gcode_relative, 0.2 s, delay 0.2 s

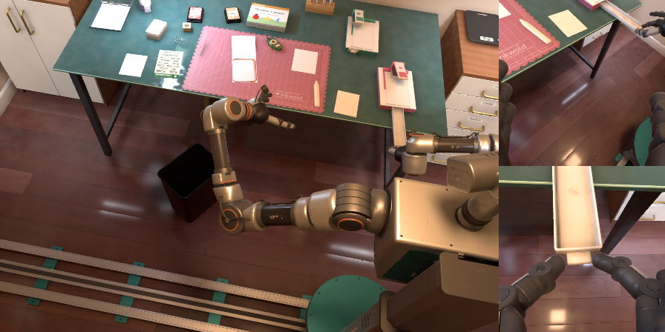R 570 -10 781, 73 -7 -68, 3 -99 13, 24, tips 0 -25 145, 23 82 144, 0 17 147, -23 82 144. L 466 496 999, 54 -65 -53, -72 -69 11, 126, tips 0 76 145, 23 -74 147, 0 -74 147, -23 -74 147. Base. Camera -464 487 2140, 52 5 -85, 18 -98 5

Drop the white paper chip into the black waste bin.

T1 G91 G1 X0.0 Y0.0 Z0.0 A0.0 B0.0 C0.0 S29.7
T1 M100 (thumb) 0.0 2.0 0.0
T1 M100 (index) 0.0 10.3 -6.2
T1 M100 (middle) 0.0 3.2 0.8
T1 M100 (ring) 0.0 10.3 -6.1
